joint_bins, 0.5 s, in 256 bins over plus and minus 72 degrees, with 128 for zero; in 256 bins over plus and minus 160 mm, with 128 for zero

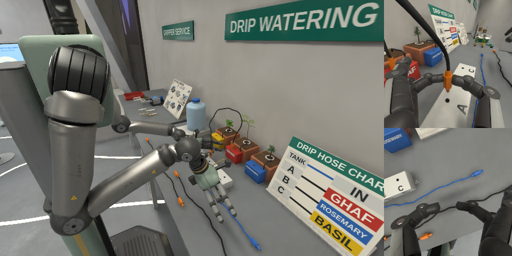R joints -23 9 -2 134 40 -85 74, 399 -329 938, 43 -14 -89, -30 -95 0, 28, tips 0 -24 129, 23 102 129, 0 22 130, -23 103 129. L joints 7 3 -7 70 -59 2 80, 541 -56 898, 42 -90 -13, -91 -42 -2, 9, tips 0 14 127, 23 -78 146, 0 -13 131, -23 -78 145. Torso joints 860. Base. Camera 115 -714 1452, 38 80 -46, 90 -44 -3

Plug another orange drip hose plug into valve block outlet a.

128 128 128 128 128 128 128 56 128 128 128 128 128 128 128 128 128 128 128 128 128 130 126 124 129 131 122 0 128 129 129 128 128 128 128 129 127 128 128 128 128 128 128 128
